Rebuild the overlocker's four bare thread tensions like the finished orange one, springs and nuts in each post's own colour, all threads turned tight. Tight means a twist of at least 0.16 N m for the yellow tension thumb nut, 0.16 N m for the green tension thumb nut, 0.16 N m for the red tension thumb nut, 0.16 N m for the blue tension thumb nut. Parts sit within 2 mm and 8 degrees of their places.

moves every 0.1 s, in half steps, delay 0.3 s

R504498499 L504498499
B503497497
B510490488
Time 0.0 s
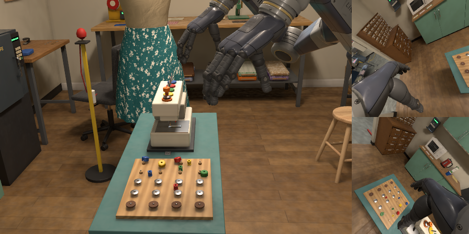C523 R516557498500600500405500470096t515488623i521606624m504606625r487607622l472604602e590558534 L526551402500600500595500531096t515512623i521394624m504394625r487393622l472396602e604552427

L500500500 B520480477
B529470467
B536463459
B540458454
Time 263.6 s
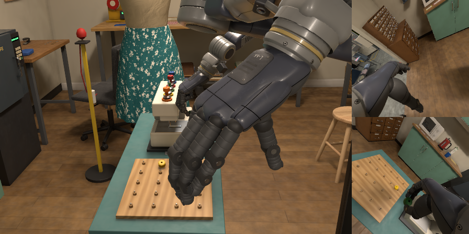C523 R507608535500600500401500488019t515528624i524561625m506562625r490542556l478541551e593523579 L512550334500600500595500531096t515512623i521394624m504394625r487393622l472396602e513512407

R473454589500512500500
R472468594498512500500e504500499
R469480599500510500500e495510503
R469490599500510502500t501511497e492530508
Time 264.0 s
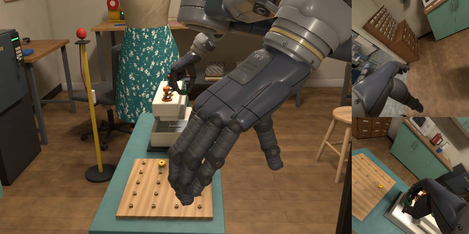C523 R500595553500600500400500497019t515528624i524561625m506562625r490543556l478542551e595512577 L512550333500600500595500531096t515512623i521394624m504394625r487393622l472396602e513512407

R469498599500508502500t502513496i498492497m500495498e482540511
R471502598500508500500t502515496i498491497m500494498e476540510
R475506581e473538509
R484512558m500493498
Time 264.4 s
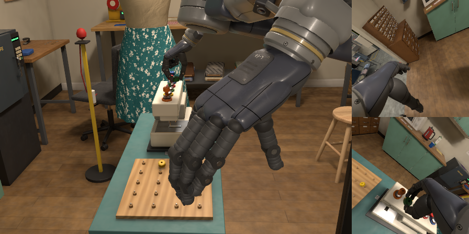C523 R494592575500600500400500505018t515528624i524561625m506563625r490543556l478542551e593517578 L512550334500600500595500531096t515512623i521394624m504394625r487393622l472396602e513512407

R491516529502502501500
R498516509t502514496i499492498m500494498
R501510498t501510497i499494498m500496498
R503502497
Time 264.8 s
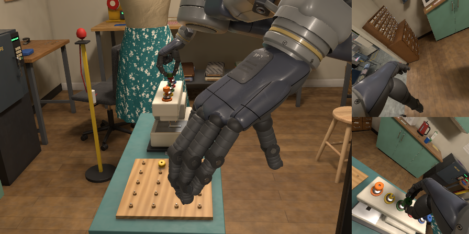C523 R488594591500600499400500507018t515528624i524561625m507562625r490543556l478542551e589525580 L512550334500600500595500531096t515512623i521394624m504394625r487393622l472396602e513512407

hold
hold
hold
hold
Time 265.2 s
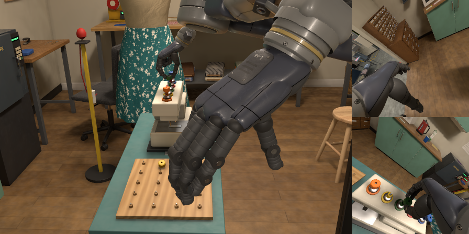C523 R488596592500600500400500508019t515528624i524560625m507562625r490543556l478542551e589525580 L512550334500600500595500531096t515512623i521394624m504394625r487393622l472396602e513512407

hold
R503496495
hold
R501498498
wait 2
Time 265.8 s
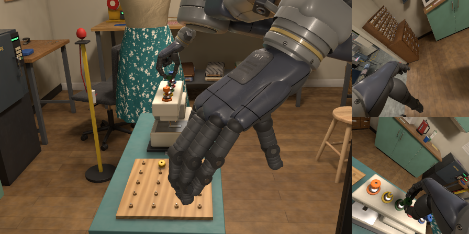C523 R488596591500600500400500508019t515528624i524560625m507562625r490543556l478542551e589525580 L512550334500600500595500531096t515512623i521394624m504394625r487393622l472396602e513512407

Rt502511498
hold
R501502498
R501506498
R501508498
R502508500
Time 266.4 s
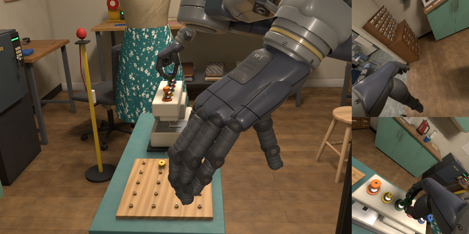C523 R488596592500600500400500508019t515528624i524560625m507562625r490543556l478542551e589525580 L512550334500600500595500531096t515512623i521394624m504394625r487393622l472396602e513512407

R502506500
R501506498
R503506497
R501502498500500500500t502512497
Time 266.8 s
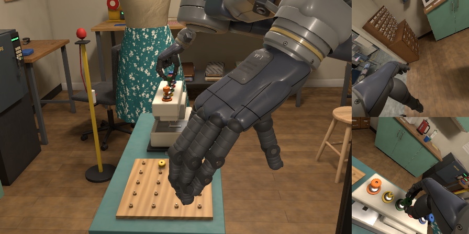C523 R488598592500600500400500508019t515528624i524560625m507562625r490543556l478542551e589527580 L512550334500600500595500531096t515512623i521394624m504394625r487393622l472396602e513512407

Rt502514496i499493498
Rt502516495m499495498
Rt502517495i498492498m499494498
Rt502511497i499495498m500496498
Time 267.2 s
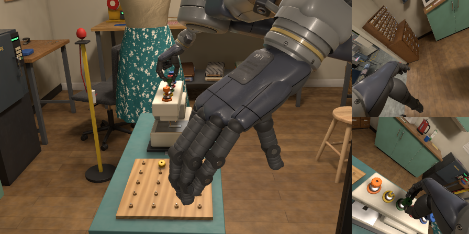C523 R488599591500600500400500508018t515528624i524560625m506562624r490543556l478542551e589527580 L512550334500600500595500531096t515512623i521394624m504394625r487393622l472396602e513512407

Rt500502500i500499500m501499500
Rt500499500i500501500m501501500
Rt500498500i500503500m500503500
Rt500497500i500504500m500504500
Ri500503500
hold
Rt500501500i500503500m500501500r500499502l500499501
Rr500498506l501498505
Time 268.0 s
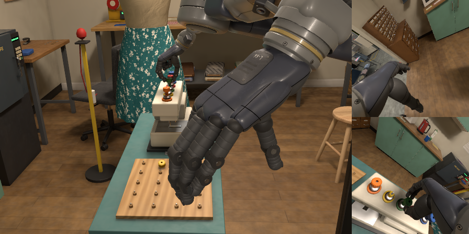C523 R488600591500600500400500508025t515524624i524564625m507566625r490543556l478542551e588527580 L512550334500600500595500531096t515512623i521394624m504394625r487393622l472396602e513512407

R506498499m499501500r500499504l500499504
R509500494t500501500r500497504l500499503
R516500475m500501501r500498504l500500502e506482499
R521500470e510478498
